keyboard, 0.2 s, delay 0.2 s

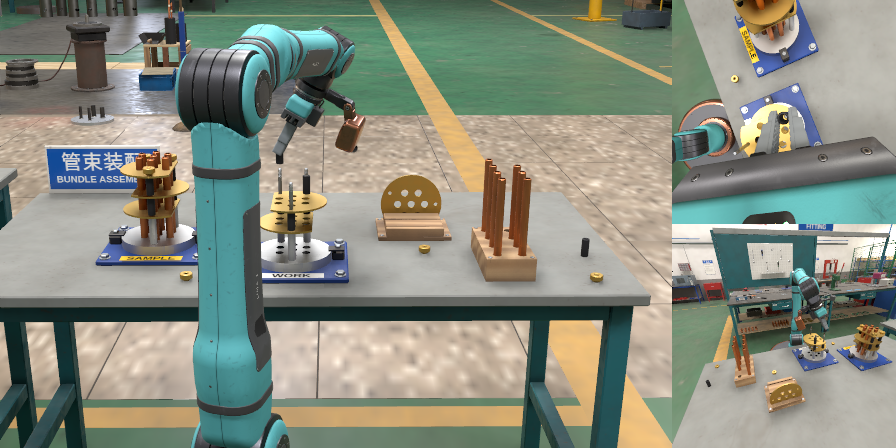R -116 439 1801, -46 88 7, 17 0 99, 14. Base. Camera 680, 0 32 95, 100 0 0

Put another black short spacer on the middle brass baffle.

> f12 s1 x14
